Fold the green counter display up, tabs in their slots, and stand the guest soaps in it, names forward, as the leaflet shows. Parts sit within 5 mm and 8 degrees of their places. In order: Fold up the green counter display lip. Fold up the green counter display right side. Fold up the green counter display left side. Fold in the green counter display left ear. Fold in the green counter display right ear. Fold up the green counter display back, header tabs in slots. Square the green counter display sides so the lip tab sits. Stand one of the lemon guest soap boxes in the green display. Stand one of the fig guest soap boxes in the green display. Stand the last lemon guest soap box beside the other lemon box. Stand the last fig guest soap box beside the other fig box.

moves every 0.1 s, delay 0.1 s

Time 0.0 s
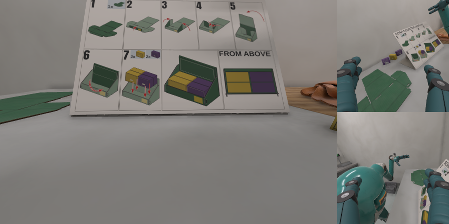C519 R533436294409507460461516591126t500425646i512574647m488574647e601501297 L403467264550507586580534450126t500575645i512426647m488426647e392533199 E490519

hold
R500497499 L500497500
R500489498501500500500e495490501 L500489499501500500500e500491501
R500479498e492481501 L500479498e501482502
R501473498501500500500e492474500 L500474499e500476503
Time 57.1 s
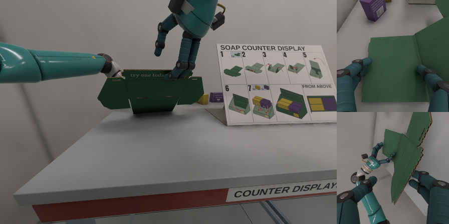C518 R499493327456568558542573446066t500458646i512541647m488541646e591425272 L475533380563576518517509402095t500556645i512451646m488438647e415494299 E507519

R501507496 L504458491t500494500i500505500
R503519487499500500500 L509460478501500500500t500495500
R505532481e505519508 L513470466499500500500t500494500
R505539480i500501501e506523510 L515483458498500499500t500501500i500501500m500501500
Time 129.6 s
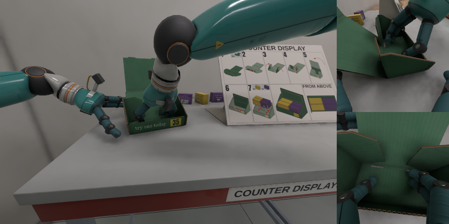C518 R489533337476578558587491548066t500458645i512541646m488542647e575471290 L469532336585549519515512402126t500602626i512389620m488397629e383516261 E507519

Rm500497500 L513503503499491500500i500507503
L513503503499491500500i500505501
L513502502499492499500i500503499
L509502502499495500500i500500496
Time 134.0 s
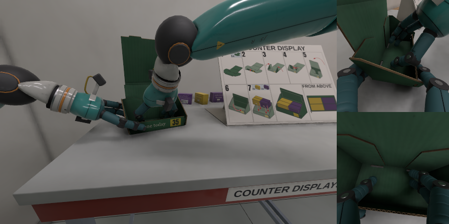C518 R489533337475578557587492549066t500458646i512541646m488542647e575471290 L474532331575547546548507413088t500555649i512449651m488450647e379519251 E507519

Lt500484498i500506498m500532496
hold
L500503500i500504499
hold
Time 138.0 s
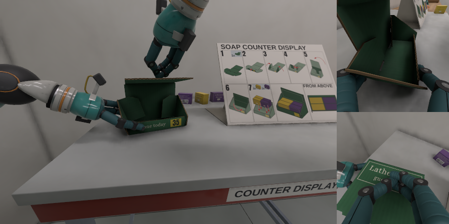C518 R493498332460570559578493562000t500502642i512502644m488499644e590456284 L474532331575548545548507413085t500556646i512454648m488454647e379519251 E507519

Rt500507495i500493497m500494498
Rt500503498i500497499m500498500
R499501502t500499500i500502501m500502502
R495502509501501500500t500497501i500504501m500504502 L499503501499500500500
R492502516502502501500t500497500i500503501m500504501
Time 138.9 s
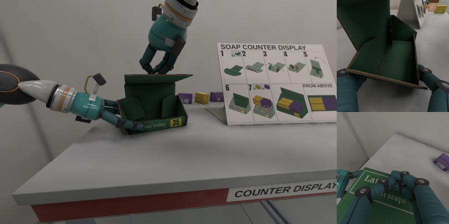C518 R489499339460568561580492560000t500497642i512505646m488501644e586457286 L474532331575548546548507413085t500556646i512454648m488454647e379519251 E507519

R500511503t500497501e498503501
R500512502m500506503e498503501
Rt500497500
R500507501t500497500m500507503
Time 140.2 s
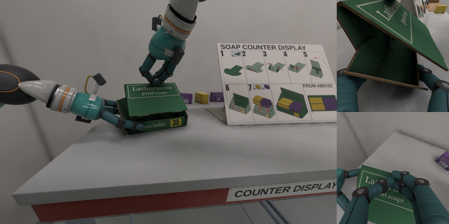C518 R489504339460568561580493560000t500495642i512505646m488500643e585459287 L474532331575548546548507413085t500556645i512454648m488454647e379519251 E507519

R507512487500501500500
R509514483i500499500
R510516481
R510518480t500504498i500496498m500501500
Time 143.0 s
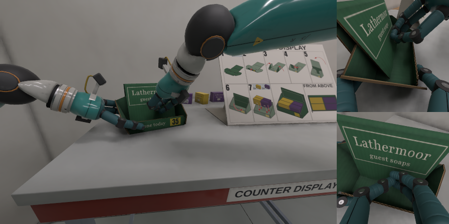C519 R493525337461569562580492559000t500496641i512502645m488505647e588474286 L474532331575548546548507413087t500554646i512449647m488450646e379519251 E507519

Rt500496501m500501500 Li500512500m500514500
Rm500499500 Lt500474498i500520499m500522498
Lt500461494i500530497m500532496
Rm500498499 Lt500460494i500531497m500533496
R500501501m500498499 Lt500460493i500532496m500534495
Rt500498501m500498499
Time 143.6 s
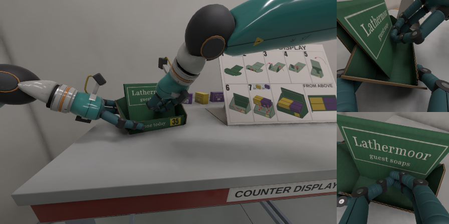C519 R493525337461569562580492559000t500494641i512502645m488505647e588474285 L474532331575548546548507413086t500553645i512450647m488451646e379519250 E507519

hold
Rm500498500
hold
R499501501
R496504499500500500500
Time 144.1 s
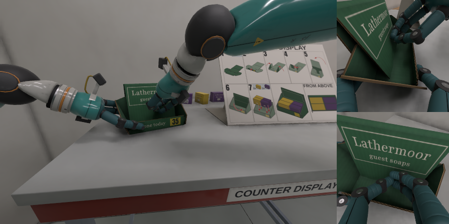C519 R493525337461568562580492559000t500493642i512502645m488504646e588474285 L474532331575548546548507413085t500553645i512450647m488451646e379519251 E507519

R491507496501499501500m500499499
R487509494502499502500i500504502
R486508494502499502500t500508496i500497499m500492496
R486508494502499501500t500520489i500487493m500484491
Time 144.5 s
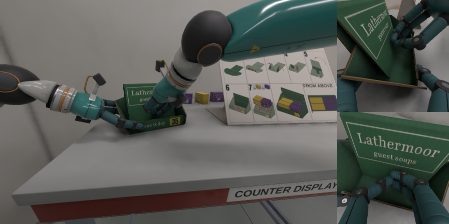C519 R490527336460567562580492560000t500492642i512503645m488503646e587477286 L474532331575548546549507413085t500553645i512450647m488451646e379519250 E507519

R487508495502499501500t500526483i500481489m500478487
R490505499501499501500t500518489i500487493m500485491
R493500504t500509495i500494497m500491495
R495497508t500503499i500499501m500496499
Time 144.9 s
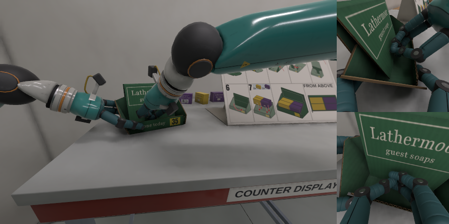C519 R485530334458565564579492561000t500500639i512500643m488499644e584481286 L474532331575548546549507413085t500553645i512450647m488451646e379519250 E507519

R494495511t500497502i500504503m500501501e493493503
R494494513t500494503i500507505m500504502e493492504
R494493514i500508504e493493503 Lt500464494i500535497m500536495
R496495512t500495502
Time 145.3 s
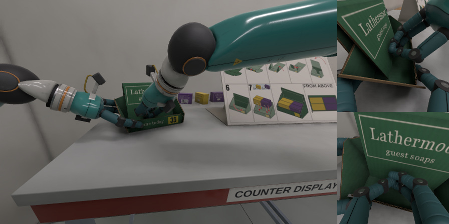C519 R484529336457565563579492561000t500496641i512499643m488501645e582479287 L473532332574547547550508414086t500550645i512447646m488448646e379519250 E507519

Rt500496501i500509504
Rt500496501i500510505 Lt500462493i500533498m500535497
hold
R498497506t500497501
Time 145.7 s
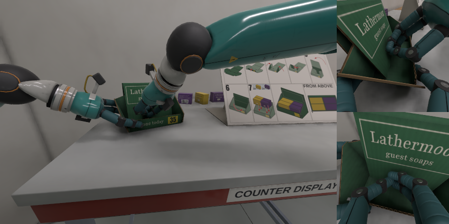C519 R483529338457565563579493561000t500494641i512498642m488503646e581478287 L473532332574547548551507414086t500549646i512445646m488447646e379519250 E507519

R500498501i500511505
R502499495 Lt500464493i500535498m500538496
R503500491i500511505m500499500
R504502489
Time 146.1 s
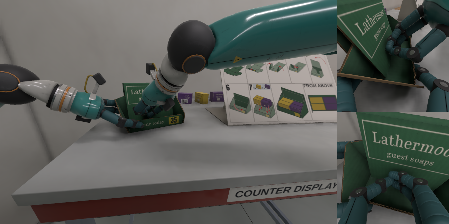C519 R484528336457565563579492561000t500493641i512501643m488503646e582478287 L474532331575547546549507413086t500549646i512445646m488447646e379519250 E507519

R501503489497501500500
R496504491493501499500t500509496i500497498m500493496 Lt500462492i500532497m500535496
R491503494490501499500t500521489i500484492m500484491
R490503495489501499500t500528482i500476486m500478486 Li500530498
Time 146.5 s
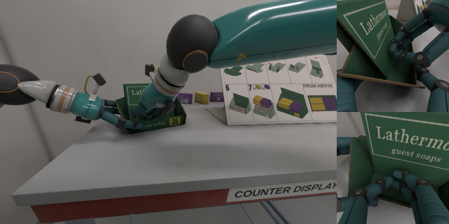C519 R483530332458569559579496561000t500494641i512506646m488501645e582479287 L474532331575547546548507413085t500550646i512448646m488448646e379519250 E507519

R490503495489501499500t500489505i500503503m500504502
R490503495490501500500t500487506i500506504
R494502496493500500500m500506503
Rt500490503
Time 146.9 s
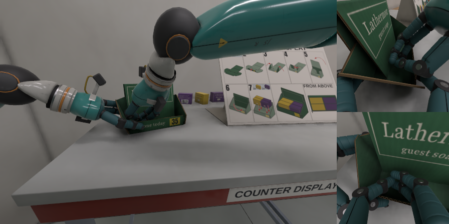C519 R479532329459578548580505560000t500490643i512506647m488503646e577477289 L474532331575547545548507413084t500550646i512449646m488449646e379519250 E507519

Rt500496501i500501501
Ri500499500
Rt500499501
Rt500498500i500497498m500497499
Rt500511494i500487493m500488494
R500499499t500523487i500479488m500479488
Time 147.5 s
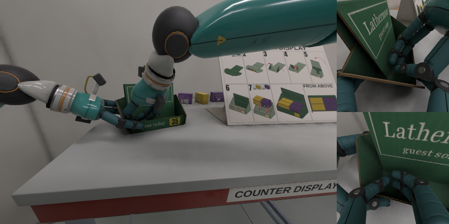C519 R479532329459578548580505560002t500485644i512505647m488504647e577476289 L474532331575547545548507413084t500550646i512449646m488449646e379519250 E507519

R500499498t500527484i500477487m500478486
Rt500520489i500484491m500484490
Rt500512494i500490495m500490494
Rt500490505i500509504m500509504
Rt500492504i500509504
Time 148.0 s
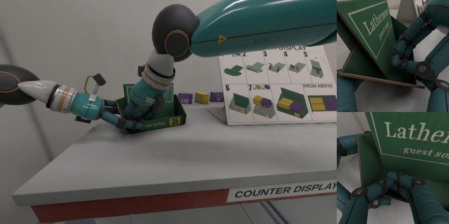C519 R479531328459578548580505560000t500494640i512497643m488497643e577476289 L474532331575547545548507413084t500550646i512449646m488449646e379519250 E507519

R500501502
R499501504t500498502i500504502
R498502505
R497501506t500501501
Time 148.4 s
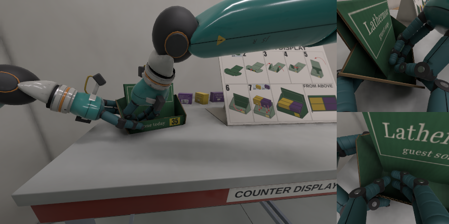C519 R479532329459578548580505560001t500487645i512505647m488505647e576477289 L474532331575548546548507413084t500550646i512449646m488449646e379519250 E507519

R497501507t500503500m500499500
R497500507t500503500i500501501
R497499507t500504500
R496499508
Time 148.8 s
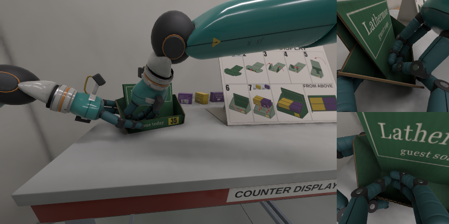C519 R478532331460578547580505560000t500489645i512502645m488504647e575477289 L473532332575548546549508413084t500549645i512448646m488448646e379519250 E507519

R495498509t500504501
R495498509t500501500i500503502
R495498510t500512494i500494498m500491496 Lt500466493i500532498m500538496
R495498511t500517491i500491496m500487494
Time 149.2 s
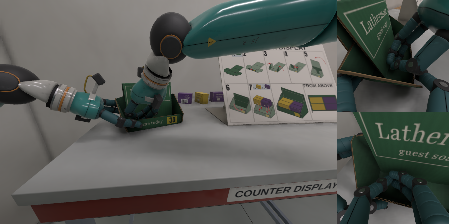C519 R478532333460579547580505560000t500491646i512501644m488504647e574476290 L473532332574548547549508413084t500547645i512445646m488445645e379519250 E507519

R495497511t500510495i500497499m500493497
R494497510t500502499i500503502m500501500
R495497511t500500499i500505503
R495497511t500501499 Lt500466493m500538497
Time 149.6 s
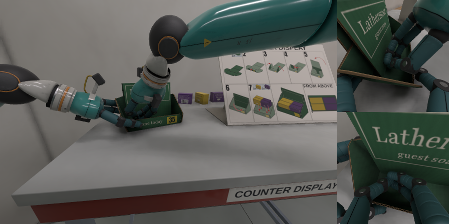C519 R477532335460579547580505560000t500492645i512498642m488501646e573476290 L472532333574548547550508414084t500546645i512445646m488445645e379519250 E507519

R495497511
R495497511t500502499
R496497511
R496497511i500505503
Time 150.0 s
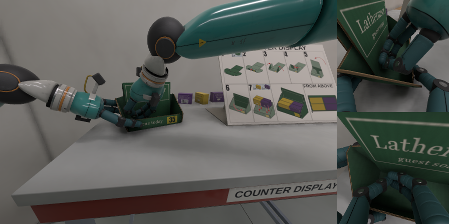C519 R476532337460579547580505560000t500491645i512498643m488502645e571476290 L473532332574547547550508414084t500546646i512445646m488445646e379519250 E507519

R496496510
R496496511
R495496512t500501499
R495495513
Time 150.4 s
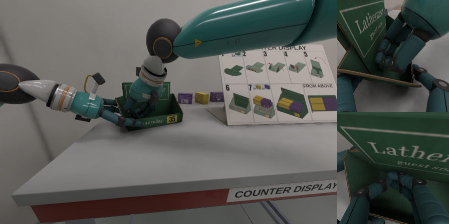C519 R475532339460579546580505560000t500491645i512497642m488502645e570476290 L472532333574547548550508414084t500545646i512444646m488444646e379519250 E507519

R495495513
R496495511502501501500i500507504
hold
hold
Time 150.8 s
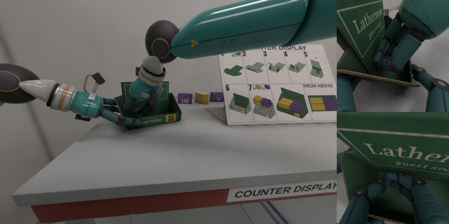C519 R474531341460579547580505560000t500490645i512496641m488502645e569476291 L472531333574547549551509414084t500543646i512441645m488442645e379519251 E507519

R497499509i500509504
R497502509t500502499
R497503508i500509505
R497504508
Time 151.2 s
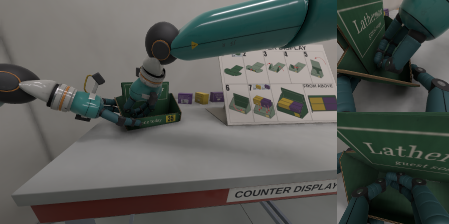C519 R474532341460578547580505560000t500490644i512495640m488501645e569476290 L472532333574547548551509414084t500542646i512441645m488442645e379519250 E507519

R497505508
R498506508t500502500i500510506
R497506508t500502500
hold
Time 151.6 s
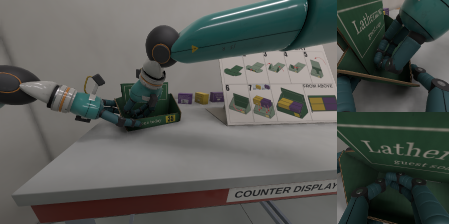C519 R474533341459578548580505560000t500489644i512494640m488501644e569477290 L472533333574548548551507414084t500542646i512441645m488441645e379519250 E507519

Rt500502499
hold
R498505507i500511506
R500503503t500501499
R503500498e502496501
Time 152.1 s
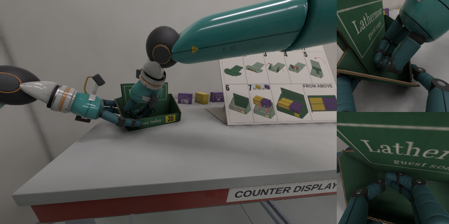C519 R474533341459578548580505560000t500489644i512494639m488500644e569477290 L472532333574547548551507414084t500542646i512441645m488441645e379519250 E507519

R505499495i500511506
R505497495t500501500
R503493498i500510505
R502491501 Lt500466492i500532498m500537497
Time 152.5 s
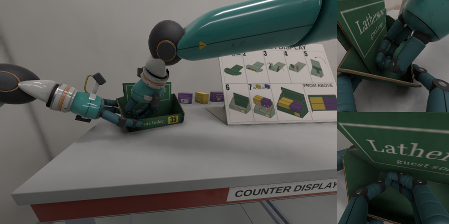C519 R476532338459578548580505560000t500490644i512498642m488502645e572476290 L473532332575547546549507413084t500545646i512444646m488444646e379519251 E507519

R501488503
R501488503
R501491503t500501500i500506503
Rt500512494i500498499m500491496
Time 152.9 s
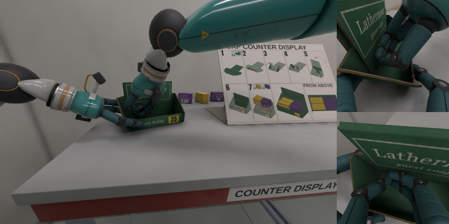C519 R477528338460578548580505560000t500490644i512500643m488502645e572473290 L474531332575547546549508413084t500546646i512445646m488445646e379519251 E507519

Rt500523486i500489494m500483490
Rt500525483i500486492m500480488
R500498502500500500500t500517490i500491496m500487493 L500500500500500500500
Rt500509495i500497499m500493497
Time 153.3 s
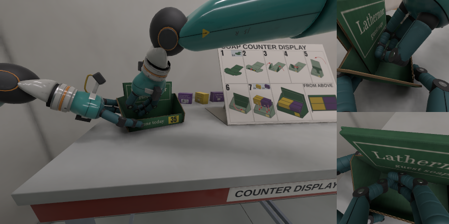C519 R477528338460578548580505560000t500495642i512498641m488498644e573473290 L473531332575547546549508413084t500546646i512445646m488445646e379519251 E507519

Rt500503498i500502501m500498499
Rt500497501i500506503m500503501
Rt500495502i500508504m500504502 L500500500500500500500
Ri500508504
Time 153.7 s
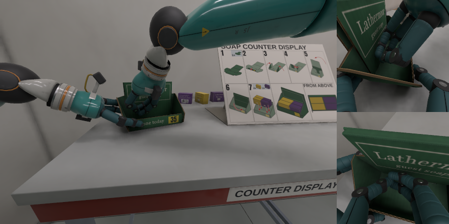C519 R477527338459578547580505560000t500492643i512500642m488500645e573473290 L473531332575547547549508413084t500546646i512445646m488445646e379519251 E507519

hold
Rt500499500m500501500
Rt500501500i500505503 Lt500467493i500529498m500534497
R504497496t500498500i500508503m500504500 Lt500483498i500514500m500516500
R510493487t500486502i500521504m500518502 Lt500501500i500500501m500500501
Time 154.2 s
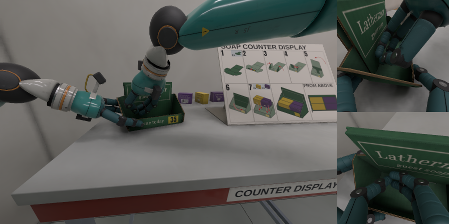C519 R477527338459578547580505560000t500489644i512501643m488502646e573473290 L473531332575547547549508413084t500546646i512445646m488445646e379519251 E507519

R517485484501501500500t500474502i500530503m500526502 Lt500501500i500498500m500498500
R522476486502503500500t500474501i500529501m500530501 Lt500502500i500496500m500496500
R529472492503505501500m500522500 L497501497499501500500t500502500i500496500m500496500
R535475498503505501500m500513499 L492503492t500512500i500492500m500492500
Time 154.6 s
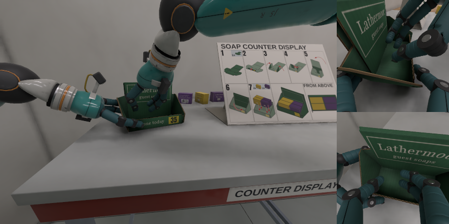C519 R483521333460577550581504558040t500469646i512528648m488524648e580469289 L473531332575547547549508413089t500549646i512443646m488443646e379519251 E507519

R539482505503505500500t500498500i500504499 L484503488499500500500t500517500i500486500m500486500
R542489510503505500500 L477501485t500514500i500490500m500490500
R538502514504506501500 L475497481t500511499i500497500m500497500
R531516517505506501500t500501500 L480496476
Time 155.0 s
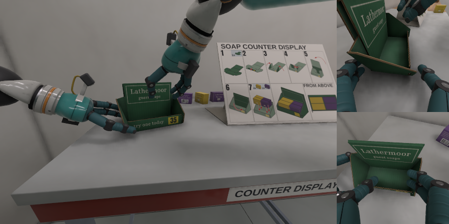C519 R500513334464574557585502552059t500461646i512537647m488537647e594465283 L467532327575548545549507413117t500564646i512430646m488430646e374515244 E507519

R518524517504506501500e508515496 L490496473
R505526514503505500500i500499500 L501497472t500501500
R494523509 L510498477
R490517505501501500500 L514499486
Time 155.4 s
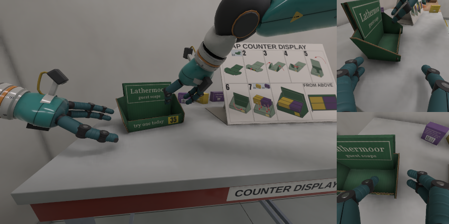C519 R508520341468570564590500545059t500462646i512537647m488537647e598470281 L462530316575548545548507413120t500569645i512432647m488432646e368511234 E507519

R492510502 L511500493
L505500497
R499501500
hold
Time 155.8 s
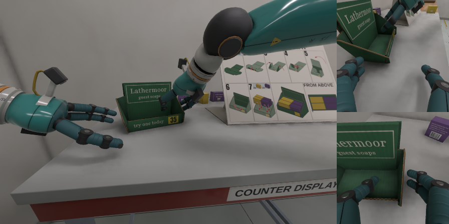C519 R506525342469570565590500544058t500462646i512537647m488537647e595474282 L466530312575548546549507413120t500569645i512432647m488432646e370513233 E507519

hold
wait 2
L501498499
hold
hold
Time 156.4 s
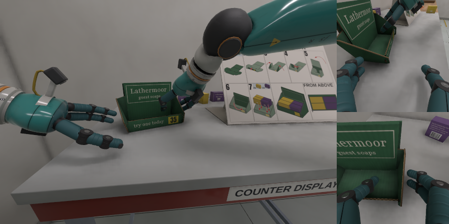C519 R505526342469570565590500544058t500462646i512537647m488537647e595475282 L466530312575548545549507413120t500569645i512432647m488432646e370513233 E507519

hold
R499500500 L501500500
R497500501 L503500502
R495500501 L504500503
R494500501 L504500504
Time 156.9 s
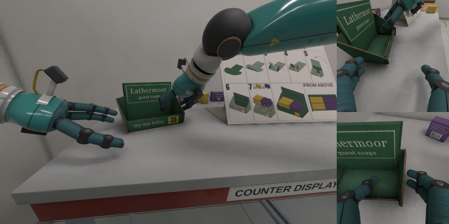C519 R505526343469569565590500544058t500462646i512537647m488537647e595475283 L467530312575548545548507413120t500569645i512432647m488432646e370513234 E507519

R495500500 L504500503
R496500499 L505500503
R497500499 L505500502
L505500502
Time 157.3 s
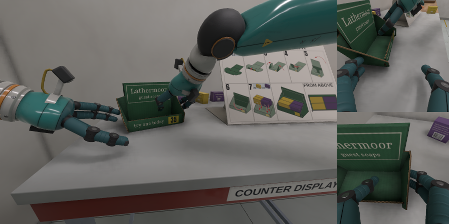C519 R503526343469570565590500544059t500462646i512538647m488537647e593475284 L469530313575548546549507413120t500569645i512432647m488432646e371515236 E507519

L506500502
L506500502500501500500
Ri500496500 L506500502i500502501
Rm500499500 L505500502i500503501
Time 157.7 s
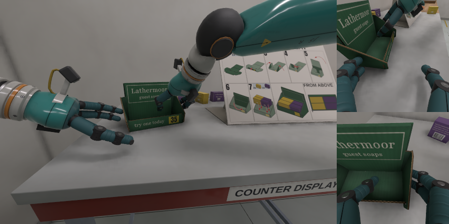C519 R503525343469569565590500544060t500462646i512540647m488538647e593475284 L471529314575548546549507413121t500569645i512430646m488432646e373516238 E507519

Ri500495500 L505500502i500504501
Ri500494500 L506500502
Ri500493500 L507500502i500506502
Ri500492499m500497499 L507500502
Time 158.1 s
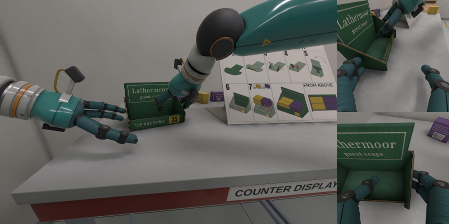C519 R503525343469569565590500543061t500462646i512541647m488539647e593475284 L473529315575548546549507413121t500569645i512429645m488432646e374518239 E507519

Ri500491499 L506500503i500507502
Rm500496499 L506500503
Ri500491499 L506500502i500508502
Li500509503
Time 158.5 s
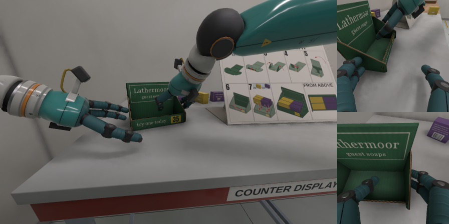C519 R503525343469569565590500543060t500462646i512539647m488539646e593475284 L475529316575548546549507413121t500569645i512429645m488432646e376519241 E507519

Ri500490499m500495500
Li500511503
Ri500489499m500494500 Li500511504
R499499499 L499499499i500512504
R503498501i500488499m500493500 L493498496
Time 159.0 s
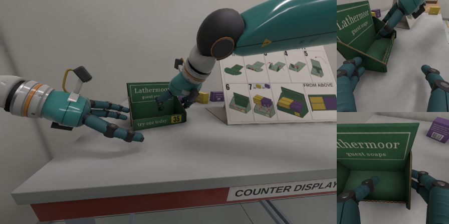C519 R503525343469570565590500543061t500462646i512540647m488539647e593475284 L475529316574548547550507414121t500569645i512429646m488432646e376520241 E507519

R505494501 L487494495
R507487500i500492499m500498500 L482488495
R510477497i500501500m500503500 L476480499499499500500i500498499
R511467492i500507501 L472472507498494501500i500493498
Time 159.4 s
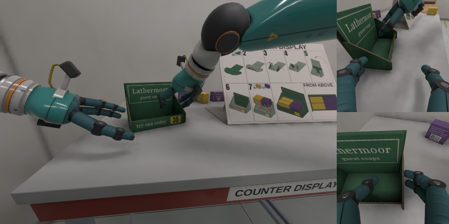C519 R505523343468569565590500544052t500462646i512529646m488533647e595473283 L470526314575548546549506413116t500569645i512440649m488432646e372514238 E507519

R518466485499505502500i500508501e517477490 L471468515497490501500
R529472477497515506500m500502500e522483486 L472469522496486502500i500494498
R538480476496524509500i500503500e524491484 L474471527496484502500
R545486480494531512500i500502500e521495484 L475471531496484502500
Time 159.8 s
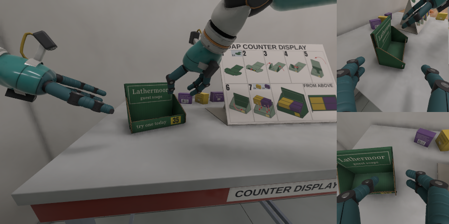C519 R513509337472569567594504535057t500462646i512535647m488536647e602465278 L458514320568551553560504420119t500569646i512434647m488432646e366505238 E507519

R550487484494534513500 L477471533496484502500
R556488486494536513500 L478473534495484502500
R560490488494535513500 L480473535495483502500
R562491490494533513500 L481473535495482502500
